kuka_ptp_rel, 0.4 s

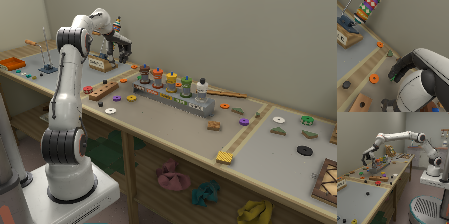R joints -43 36 61 -38 61 21, 663 498 953, 0 -1 -100, 97 25 0, 58, tips 21 27 176, 33 106 178, 9 106 178, -14 57 94, -30 55 85. Torso joints 375. Base. Camera -250 -747 1518, 63 59 -50, 69 -73 1

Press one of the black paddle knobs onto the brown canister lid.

PTP_REL {A1 -6.64, A2 10.00, A3 -9.77, A4 -7.41, A5 5.35, A6 10.54}
GRIP(58.0)
